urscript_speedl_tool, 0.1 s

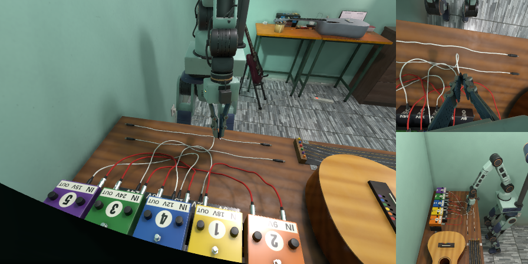R 77 438 470, 3 99 -15, 98 0 20, 9. Base. Camera 545, 1 69 73, 100 -1 0

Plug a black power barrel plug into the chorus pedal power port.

speedl(in_tool([0.060, -0.268, -0.061, 0.09, 0.02, 0.70]), a=5)
rq_move(255)
set_base([0.000, 0.000, 0.00])
